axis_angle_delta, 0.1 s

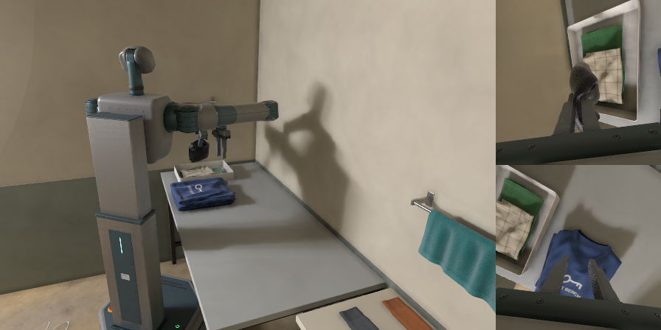R 516 -231 247, 1 1 -100, -56 -83 -1, 44. L 665 -19 252, 45 36 -82, -65 -50 -58, 12. Base. Camera -1226 -893 900, 90 25 -36, 28 -96 2

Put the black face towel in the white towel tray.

right position: 0.0 0.0 0.0
left position: 1.0 1.2 -0.6; rotation: 0.06 -0.83 0.56 1.0; gripper: 0.7
base: 0.0 0.0 0.0
